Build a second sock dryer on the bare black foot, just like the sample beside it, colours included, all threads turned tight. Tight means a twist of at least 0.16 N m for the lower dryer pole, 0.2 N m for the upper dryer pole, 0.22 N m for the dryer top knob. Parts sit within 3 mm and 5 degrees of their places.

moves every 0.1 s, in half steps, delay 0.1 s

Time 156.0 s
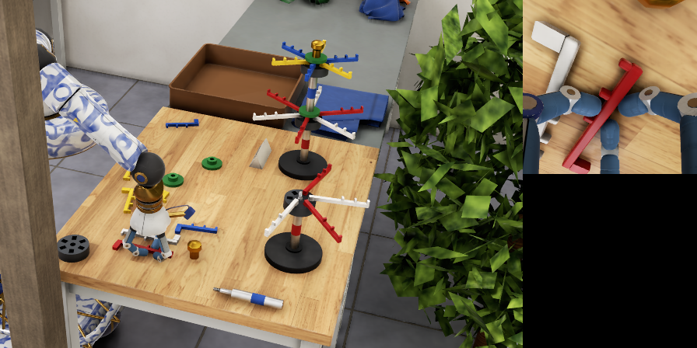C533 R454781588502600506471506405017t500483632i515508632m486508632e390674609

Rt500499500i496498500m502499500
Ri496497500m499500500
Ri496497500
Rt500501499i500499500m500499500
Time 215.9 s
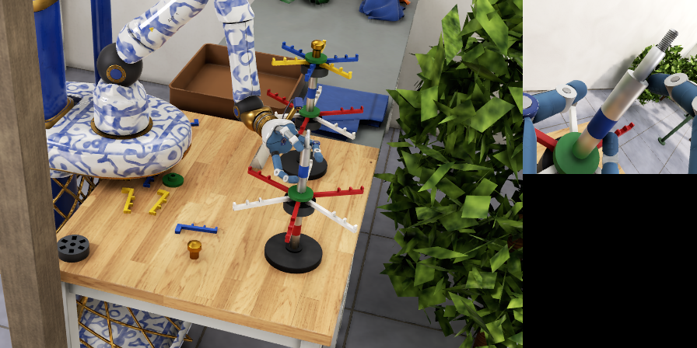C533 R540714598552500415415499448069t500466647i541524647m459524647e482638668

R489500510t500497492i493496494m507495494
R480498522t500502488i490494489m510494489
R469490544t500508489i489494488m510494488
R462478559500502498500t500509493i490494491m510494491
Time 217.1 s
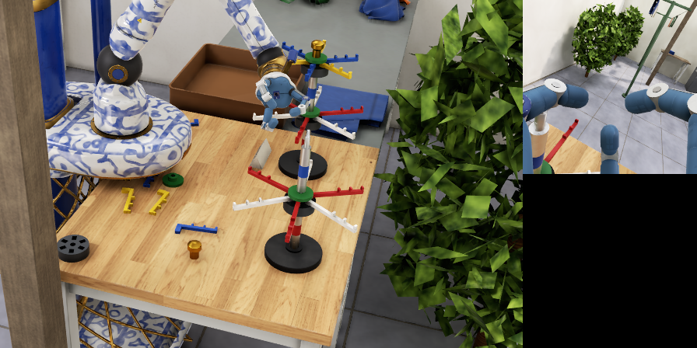C533 R521686598500506400402521501036t500470635i521512632m479512632e464625672

R479488468538558476500
R487500478545554475500
R498508489549548474500t500501500
R511512496554544471500
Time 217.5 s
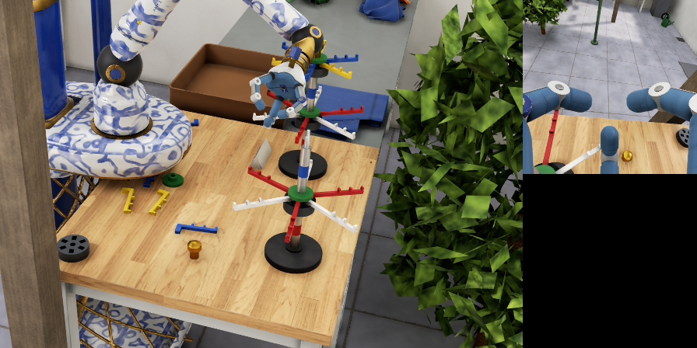C533 R516685592463539416418528549036t500473632i522512632m477513633e467626667

R524512502557536468500
R536512504560530465500
R546506506558524460500
R556498507559518456500
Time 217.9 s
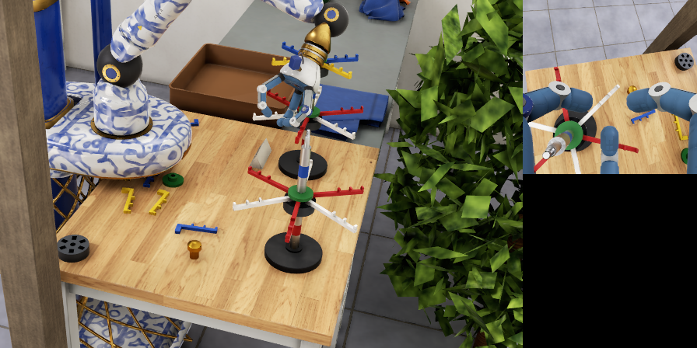C533 R522689594461579452440517578035t500474632i522513632m477513633e472631657

R560490506558512454500
R561488502552506453500
R549502499541504458500
R533516499528502469500
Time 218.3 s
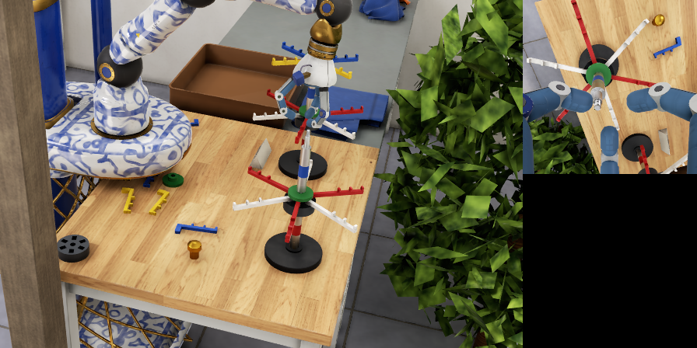C533 R536688596489599491449503586035t500474632i522513632m477513633e473636644

R518514500514500483500
hold
hold
hold
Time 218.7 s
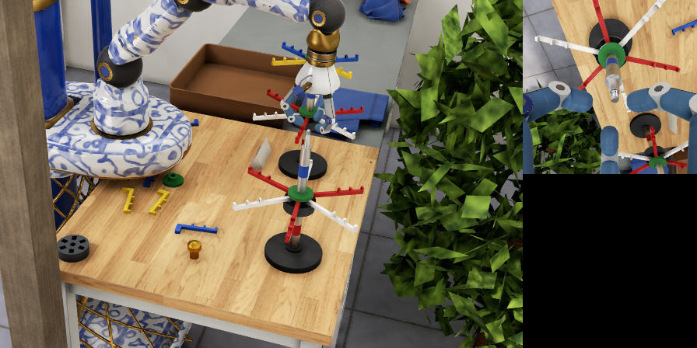C533 R539690596500600500449500586035t500474632i522513632m477513633e472636640

R496512501500484500500
R493526503500466500500
R493542503500464500500
R496554501500472498500
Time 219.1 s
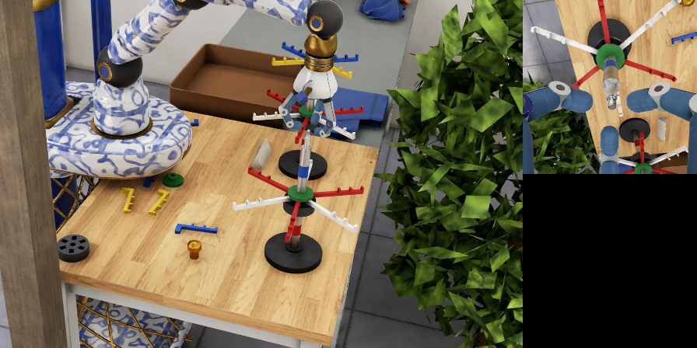C533 R539694596500600500436500577035t500474632i522513632m477513633e470635640

R498556500500484498500
R498554501
R498542501
R500528500
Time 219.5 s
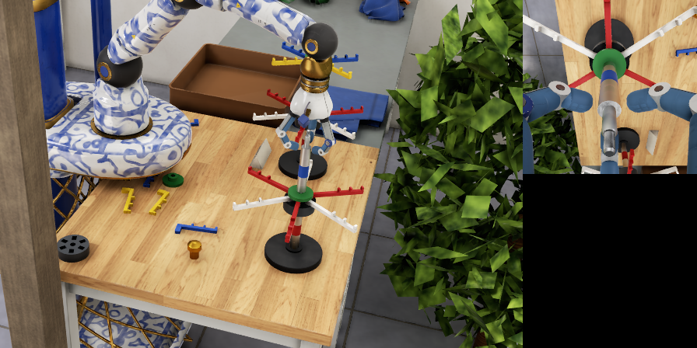C533 R538706596500600500428500570035t500474632i522513632m477513633e469635639

R500514500
hold
hold
hold
R500500500500502500500t500505500i496498500m504498500
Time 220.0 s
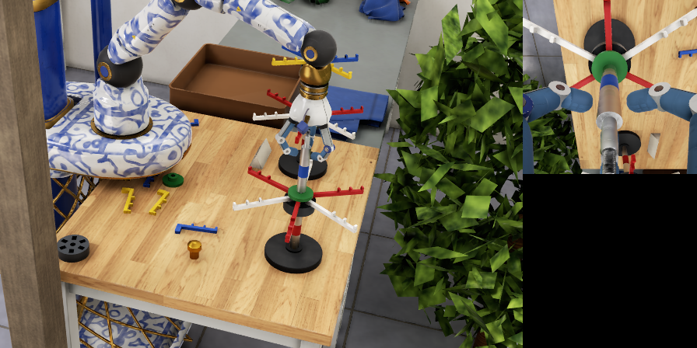C533 R538709596500600500429500570035t500474632i522513632m477513633e469635639

R500500500500504500500
R500500500500506500500i496498500m504498500
R500498500500510500500t500503500i496498500m504498500
R500498500500518500500t500503500i496498500m504498500
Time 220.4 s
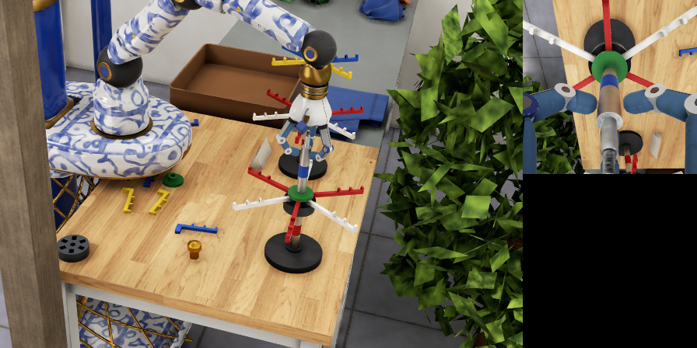C533 R538709596500600500431500572027t500479632i519511632m481511633e470635639

R498500500500530500500t500503500i496498500m504498500
R498500500500562500500t500503500i496498500m504498500
R500500500500592500500t500501500i496498500m504497500
R500502500500606502500t500500499i498499499m502499499
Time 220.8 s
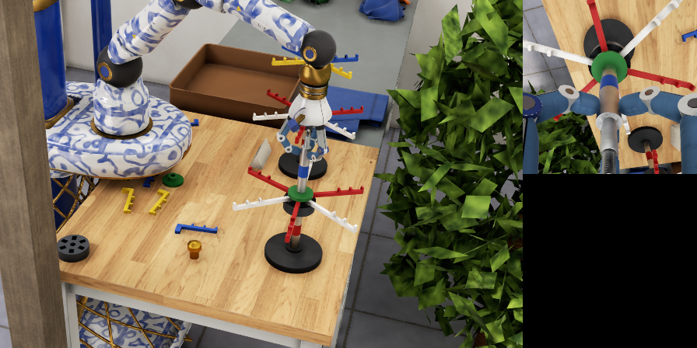C533 R538709596501600500453500588020t500481633i515509633m485509633e470635640

R500502498500610502500t500503497i495497496m505496496
R500502498500610500500t500507496i491495493m509494493
R498502500498610500500t500508496i490495493m510493493
R499500498498612500500m509493493
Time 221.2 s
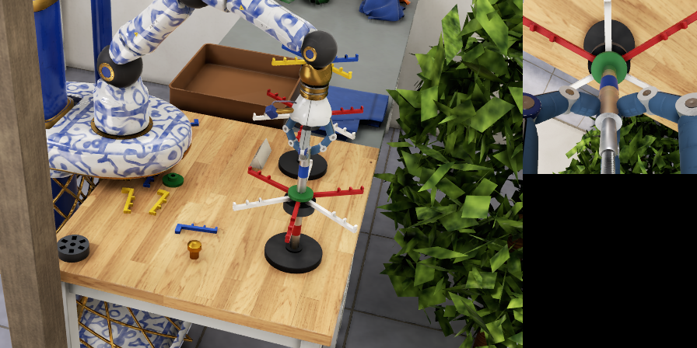C533 R538709596500600500532500595017t500482632i514508632m486509632e472635643

R499500498500612500500
R498500500500610500500
R498500500500610500500
R499500498500612500500e516508518
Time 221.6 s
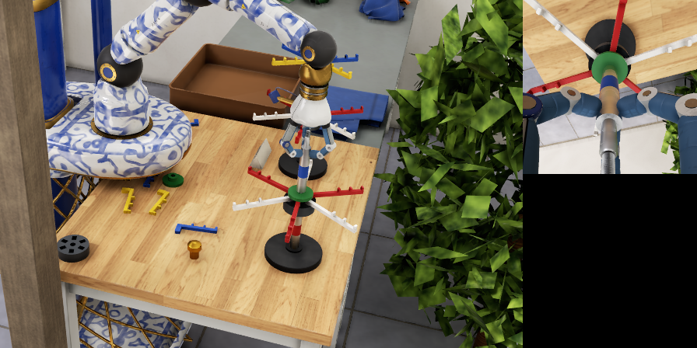C533 R538709596500600499592500540016t500483632i514508632m486509632e474636646

R499498498500610500500
R496498499500610500500
R496500499500610500500
R498500500500612500500
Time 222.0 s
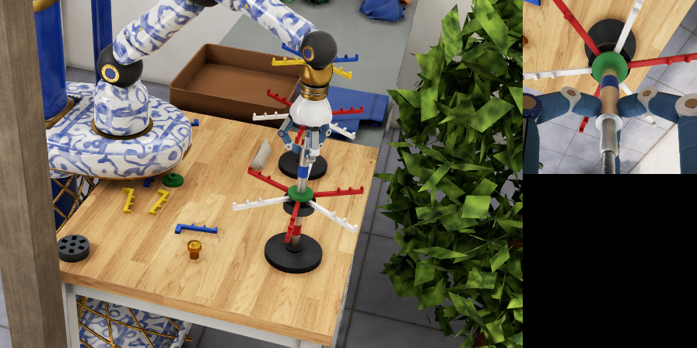C533 R539709596500600500591500459016t500483632i514508632m487509632e477637650

R497498497500610500500
R497498497500610500500
R498498500498612500500
R498498500498610500500e516510520
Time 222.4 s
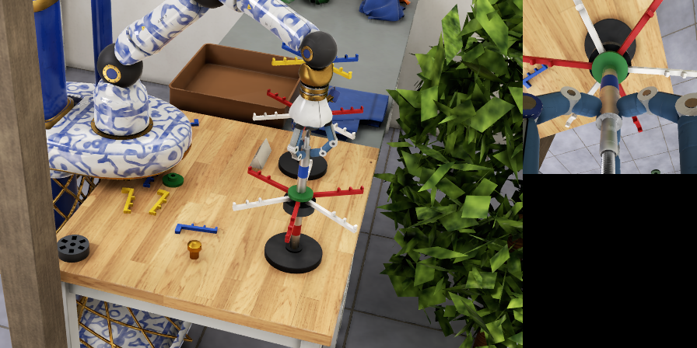C533 R538710596500600500530500405016t500483632i514508632m487509632e480639653

R498498500500610500500
R498498500500612500500
R499498498498610500500
R498498500498610500500t500506496m508492493
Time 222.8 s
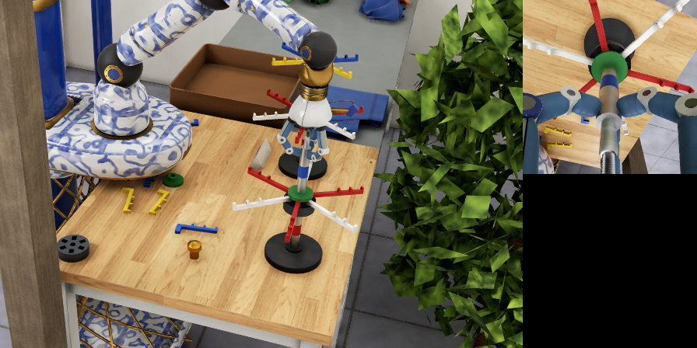C533 R538710596500600500449500414016t500483632i514508632m487509632e484641656

R498498500500610498500
R499498498500610498500
R498498500500610500500e521518517
R500498498500612500500
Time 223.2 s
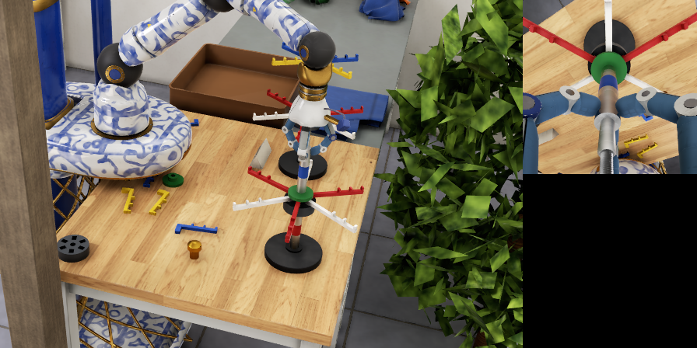C533 R538710596501600500402501480016t500482632i513507632m486507632e486643659

R500498498500608500500
R499498498500594500500
R500498498500576500500
R500496498500542500500
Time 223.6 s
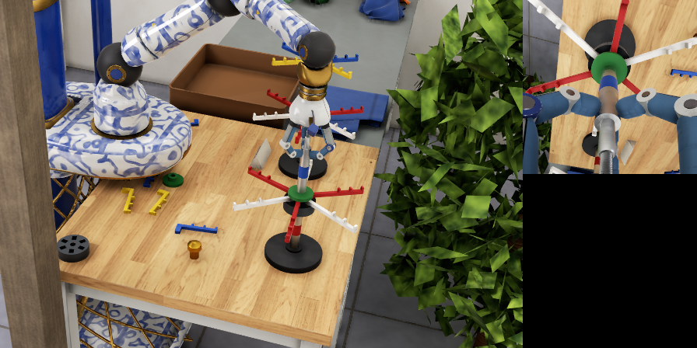C533 R538710597501600500417500555016t500482632i512508632m485508632e490647662

R499496496500514500500
hold
hold
R500496498500494500500t500505497i494496496m507495495
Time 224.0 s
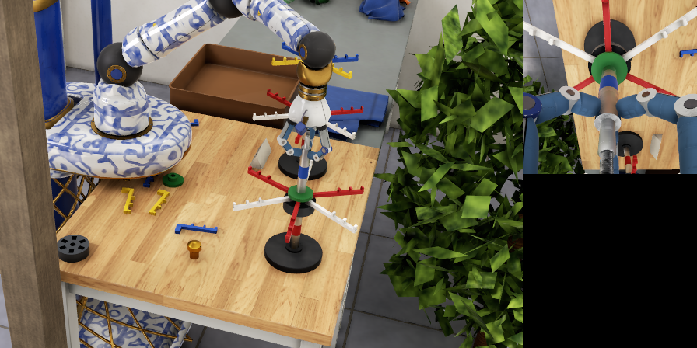C533 R538710596501600500429500571016t500482632i513508632m485508632e491648663

R500494498500488500500t500502499i498498498m503498498
R499494498500478500500t500499500i501500500m499500500
R499496498500462500500t500498500i501500500m499500500
R499498498500432500500t500498499i502500499m499501499
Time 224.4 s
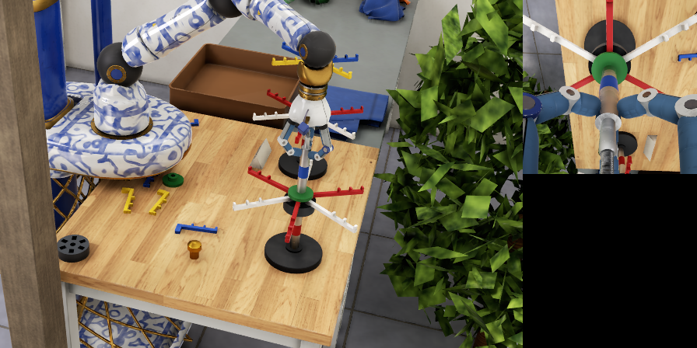C533 R538710596500600500423500564018t500482632i513509632m484508633e490647662

R500500498500404500500t500497500i502501500m499501499
R500500500500392500500t500496500i506503500m497503499e488488491
R500500500500390500500m497503500
R500500502500390500500
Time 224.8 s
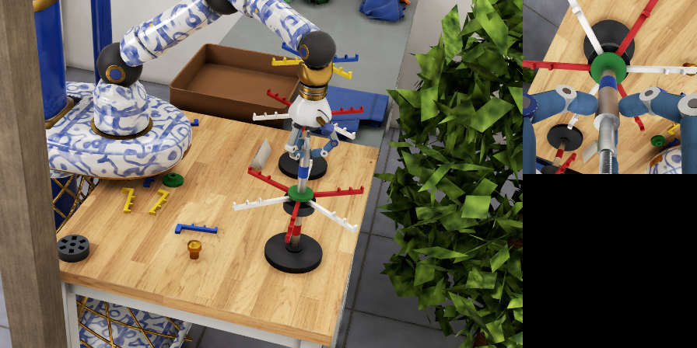C533 R538709596500600500400500505024t500479632i516510632m482509632e488645660

R500500502500390500500m499501500
R500500500500390500500t500500501
R500500500500388500500
R500498500500388500500
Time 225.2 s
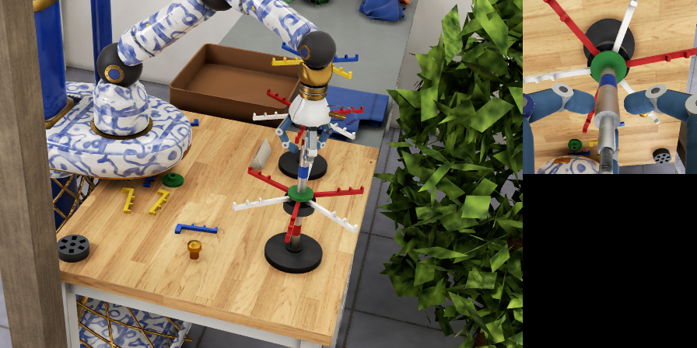C533 R538709596500600500429500430030t500477632i520512632m479511632e484641657

R500498500500390500500e488492489
R500500502500392500500
R500502500500390500500
R500500500500390500500
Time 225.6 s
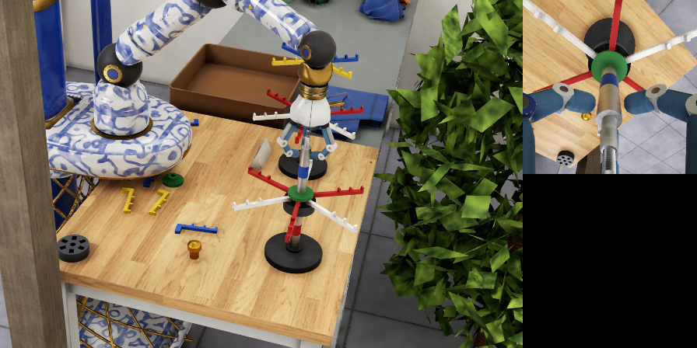C533 R538709596500600500504500400030t500477633i520512632m479511632e481639654

R500498500500390500500
R500500502502390500500
R500500500502390500500
R500500500500390500500
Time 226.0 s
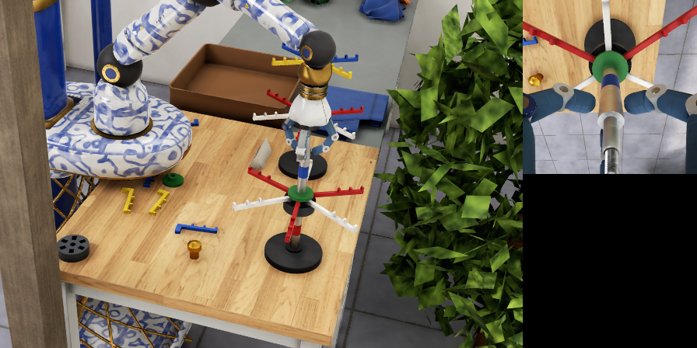C533 R538709596500600500577500436030t500477633i520512632m479511632e478637651

R500500500500390500500e492496492
R500498502500390500500
R502500500500390500500
R500500500500390500500
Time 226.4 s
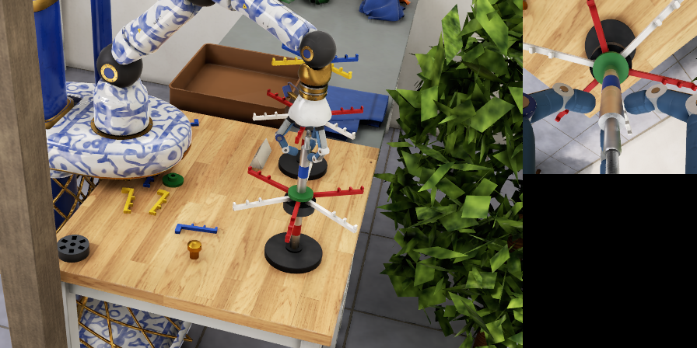C533 R538709596500600500599500515030t500477633i520512632m479511632e476636648

R500500500500390500500
R500500500500392500500
R500500500500392500500
R500498502500390500500
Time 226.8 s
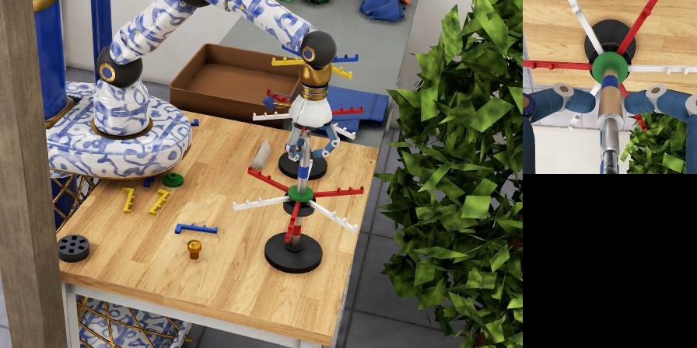C533 R538709596501600500556500583030t500477633i520512632m479511632e473636644

R500498502500390500500
R500500500500390500500
R500500500500392500500
R500500500500406500500
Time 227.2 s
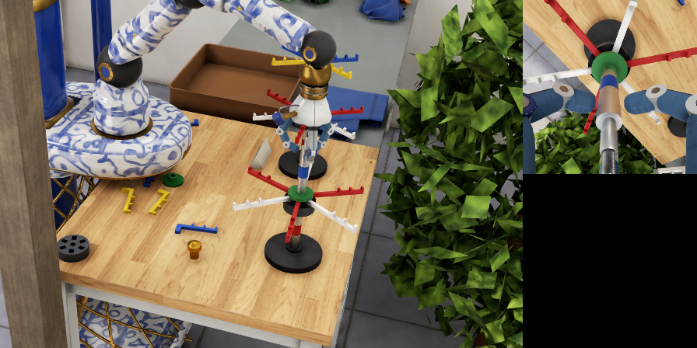C533 R538709596500600500476500597030t500477633i520512632m479511632e470635640

R500500500500426500500e497502495
R500500500500458500500
hold
R500498500500498500500
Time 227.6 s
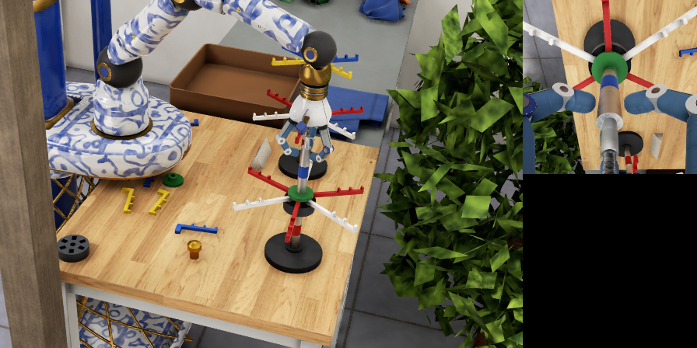C533 R538709596500600500429500571030t500477633i520512632m479511632e470636639

hold
hold
R498500500500504500500t500503499i498499500m502499500
Rt500505499i496498500m504498500
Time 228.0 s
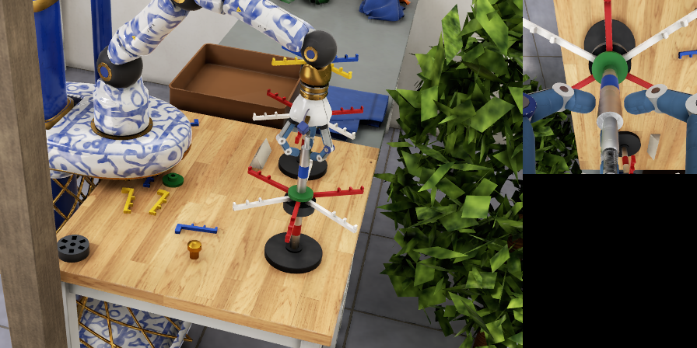C533 R538709596500600500429500570030t500477633i520512632m479511632e470636639

R500500500500506500500t500505500m504498500
R500500500500510500500t500504500i496497500m504498500
R500500500500518500500t500503500i496497500m504498500
R500500502500530500500t500498500m504498500
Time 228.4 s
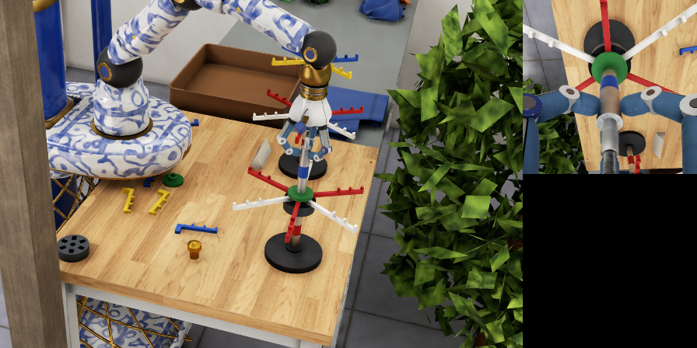C533 R538709596500600500433500575020t500482633i516509632m483509632e470636639

R500500502500562500500t500499500i499500500m501500500
R500500500500594500500t500503498i496498497m504498497
R500502498500606500500t500507496i492496494m507495494
R500502498500610500500t500509495i490495493m509493493
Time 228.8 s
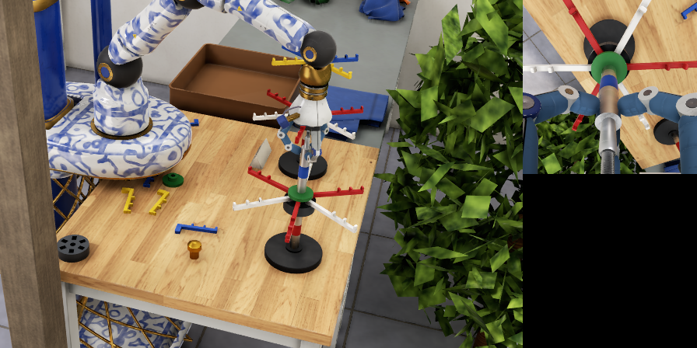C533 R538709596500600500481500598018t500482632i514508632m486509632e471635641

R500500500500612500500t500507496
R498500500500610500500
R499500498500610500500
R499500498500610500500m508493494
